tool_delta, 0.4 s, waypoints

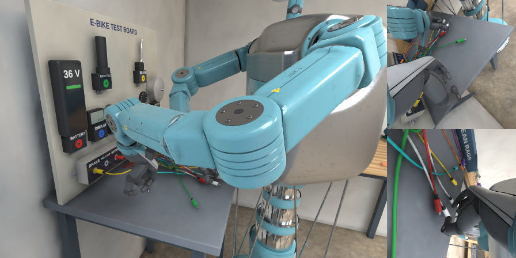R 95 414 702, 42 88 -23, 48 0 88, 16, tips 17 24 106, 17 68 108, 6 43 74. L -132 339 494, -26 94 -22, -40 -31 -86, 11, tips 18 -28 107, 17 -66 108, 6 -43 74. Base. Camera 429, 1 30 95, 100 -4 0

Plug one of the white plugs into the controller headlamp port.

R502500504501500500497t500501500i500496499m500500499 L501500501500500499501t500501500i500500499m500500499 B500500500
